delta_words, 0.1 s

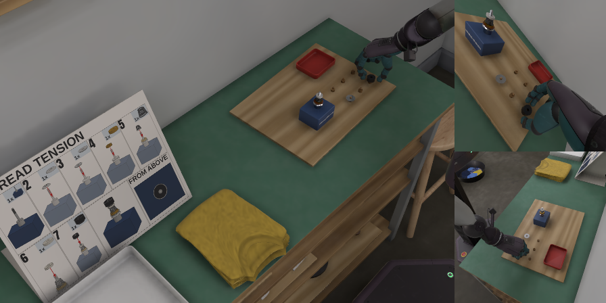R 410 1151 1263, 0 100 0, -93 0 38, 30, tips 15 24 124, 23 69 125, 6 69 125, -10 41 62, -21 39 58. Base. Camera 1186, 0 76 65, 100 0 0

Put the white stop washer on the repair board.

R up 25 near 1 tipaway 0 open 1t500500500i500501500m500500500r500500502l500500502 B500500500
